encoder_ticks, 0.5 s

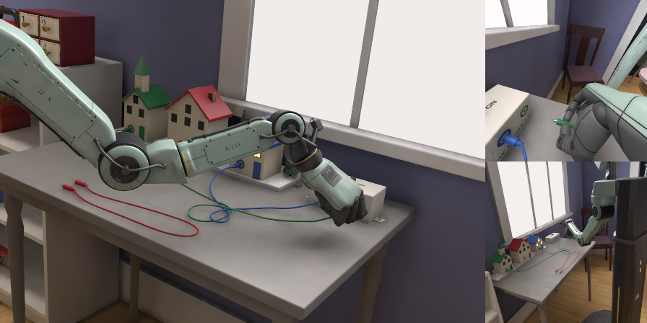R joints 23 38 71 -13 -73 62, 782 -317 822, 39 19 -90, 24 -96 -9, 0, tips 23 41 128, 26 66 131, 8 54 76, -14 52 67. Torso joints 536. Base. Camera -141 -1081 1347, 59 73 -33, 79 -60 9
2314,2483,2858,1900,1222,2750,0,23,41,128,26,66,131,8,54,76,-14,52,67,536,0,0,2048

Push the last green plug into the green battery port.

2288,2529,2760,1867,1268,2807,0,25,46,126,26,61,128,8,54,75,-14,52,67,536,0,0,2048
